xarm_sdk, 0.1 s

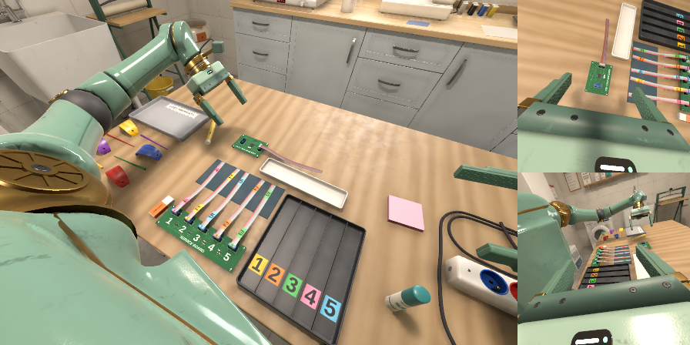R 452 -69 1036, -35 94 -7, 94 35 0, 110. L 510 453 922, 14 -67 -73, -98 -20 -1, 110. Camera 171 51 1261, 48 42 -77, 66 -75 0
right.set_servo_cartesian([451.9, -68.8, 1035.6, -176.9, -86.0, 107.2])
right.set_gripper_position(850)
left.set_servo_cartesian([510.2, 452.8, 922.1, -179.5, -43.1, -79.0])
left.set_gripper_position(850)

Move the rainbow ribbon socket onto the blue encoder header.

right.set_servo_cartesian([451.8, -68.8, 1035.6, -177.5, -86.0, 107.8])
left.set_servo_cartesian([510.0, 452.4, 922.0, -179.2, -42.9, -79.2])
